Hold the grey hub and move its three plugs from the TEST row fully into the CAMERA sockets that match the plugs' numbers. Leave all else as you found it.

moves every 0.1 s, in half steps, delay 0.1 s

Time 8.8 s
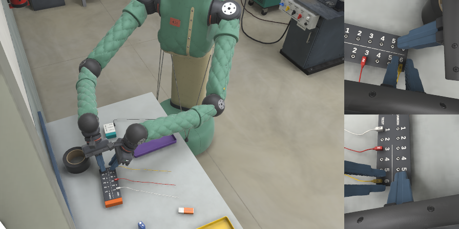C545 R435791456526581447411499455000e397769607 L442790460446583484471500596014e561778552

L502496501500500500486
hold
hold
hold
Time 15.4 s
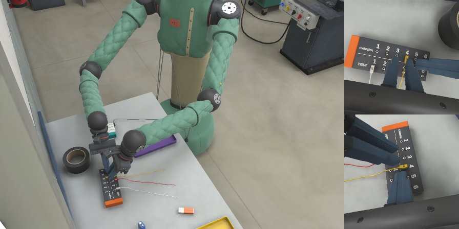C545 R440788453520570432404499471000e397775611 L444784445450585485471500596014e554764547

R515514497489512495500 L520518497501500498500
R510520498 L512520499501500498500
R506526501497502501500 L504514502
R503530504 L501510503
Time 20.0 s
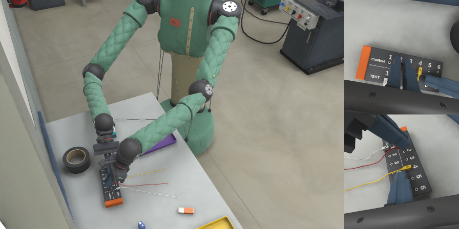C545 R442791452516562423402500479000e398782614 L440786437451586485471500596006e542751546

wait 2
L504502502
L504506502
L504508502
L504508502
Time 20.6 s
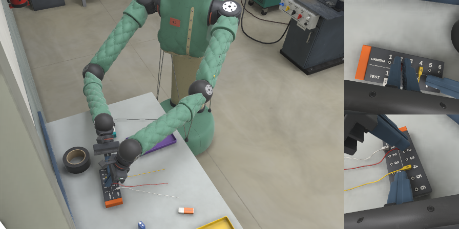C545 R442791452516562423402500479000e399782614 L441787436451586485471500596006e542751546

L504512502
L504514502
L504516502
L504518502
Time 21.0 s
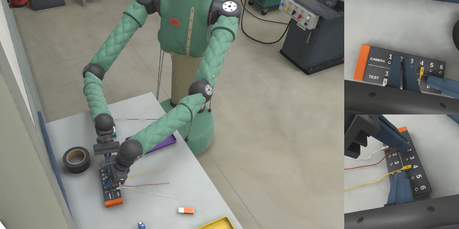C545 R442791452516562423402500479000e399782613 L441789437451586485471500596006e542752547

L504520502
L504520502
L504514502
hold
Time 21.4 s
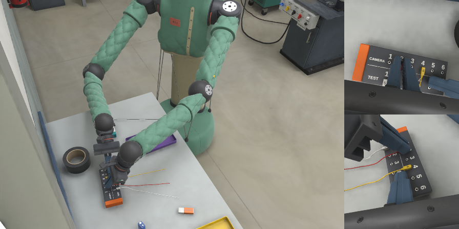C545 R442791452516562423402500479000e399782613 L441790437451586485471500596006e542752547

hold
L504506502
L504500502501500498510
L504500502500500500508
hold
L504498502
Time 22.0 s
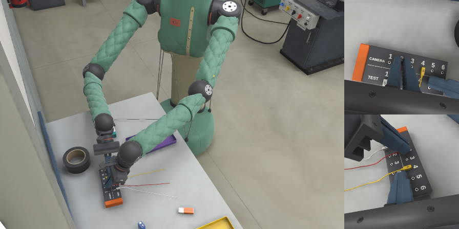C545 R442791452517562423402500479000e399782613 L441790436451586485471500596009e542752547

hold
L503488504
L504480502e473480504
L509472500501500498500
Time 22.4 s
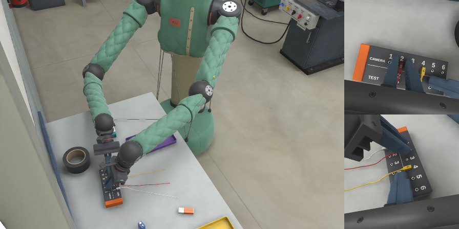C545 R442791452517562423402500479000e399782613 L441790436451586485471500596014e543753547

L516474499503500495500
L530480493501498494500
L540492491502500492500
L540506491502500492500
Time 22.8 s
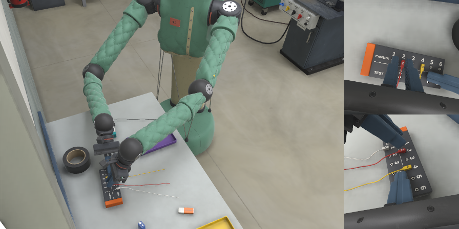C545 R442791452517562423402500479000e399782613 L444785435454588486470500595014e543750546

L530514495
L521522499502500496500
L511520501
L504514502
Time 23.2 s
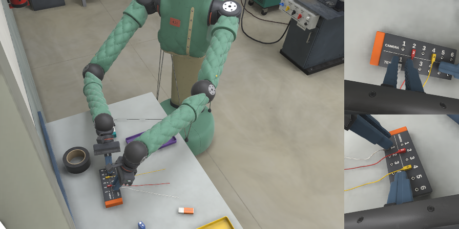C545 R442791452516562423402500479000e398782614 L450787434457589487470500595014e545750545

R499538502 L504512502
hold
hold
hold
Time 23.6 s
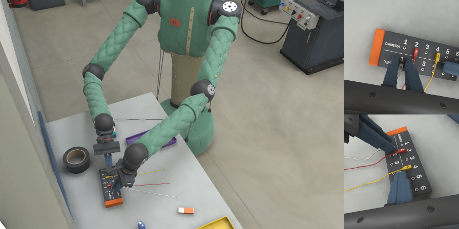C545 R442791452517562423402500479000e398782614 L450791433458590487470500596014e545750545

L503498504
hold
hold
R502538501
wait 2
L504498502500500500486
hold
R499538502
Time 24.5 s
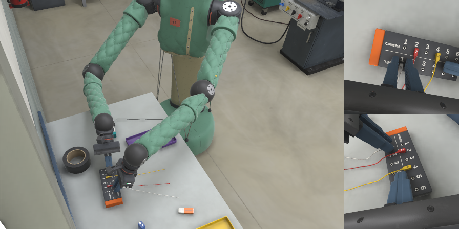C545 R442791452516562423402500479000e399782614 L450791434458590487471500596007e544750545

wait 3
R502538501
hold
L503494504
L503490504
L503482504
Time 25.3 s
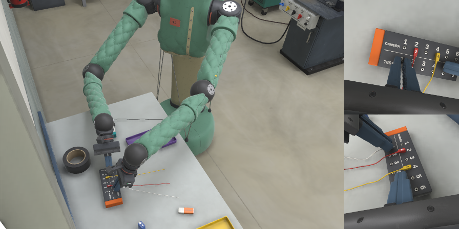C545 R442791452516562423402500479000e398782614 L450791434458590487470500596006e545750545

L503474504
R501532503 L502466505
R501520503 L497466510
R500510500 L490476520
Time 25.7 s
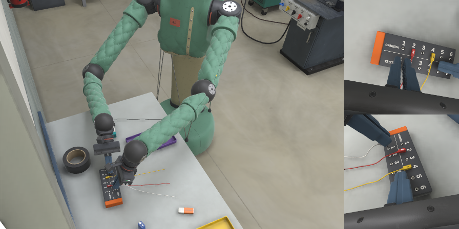C545 R442791452516562423402500479000e398782614 L450786434458590487470500596006e545749545

R500498500 L479484532
R504490506502500501500 L470492545
R507482517497500501500 L460494556
R508478529492500498500 L460494561e474522516
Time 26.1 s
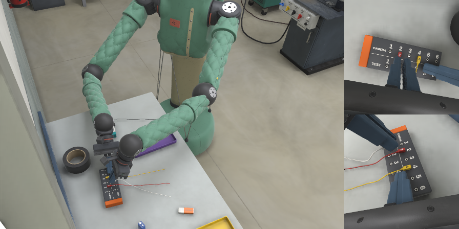C545 R442791453516563424402500479000e398781613 L444784440458590487470500595006e547753545

R510484539487498498500 L466494554
R507500535487500498500 L471502544
R505514521492500498500 L478512529
R505522507 L489516517
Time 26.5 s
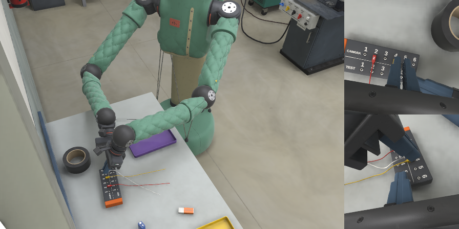C545 R444789459517557419402500479000e394785620 L437784451458590487470500595006e547759547

R504520502 L495516509
R504514502 L500510504
hold
hold
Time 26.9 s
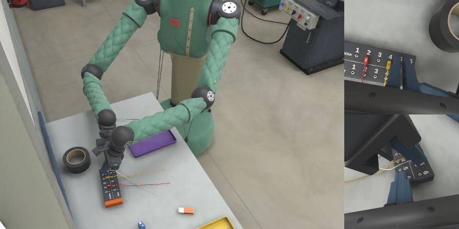C545 R444791460517555419402500479000e394788621 L435787452458590487470500596006e546761548

hold
hold
R502514501
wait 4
L504500502
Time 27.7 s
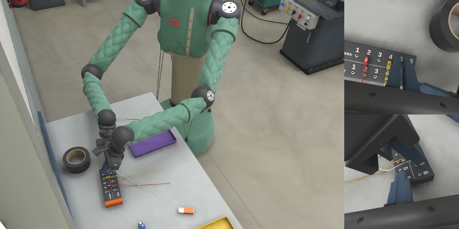C545 R444791460518555418402500479000e394788621 L435787452458590487470500596006e546761548

L504504502
L504506502
L504508502
L504508502
